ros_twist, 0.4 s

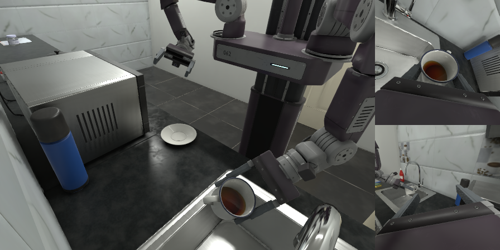R 344 -222 1087, 83 56 -7, 55 -77 32, 110. L 531 197 902, 70 -47 -54, -22 -86 46, 81. Camera 821 336 1329, -59 -58 -56, -71 70 1

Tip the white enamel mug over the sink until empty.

right_twist: {linear: {x: 0.000, y: 0.000, z: 0.000}, angular: {x: 0.00, y: 0.00, z: 0.00}}
right_gripper: {position: 0.110}
left_twist: {linear: {x: 0.009, y: -0.007, z: 0.022}, angular: {x: -0.65, y: 0.20, z: 0.19}}
left_gripper: {position: 0.070}
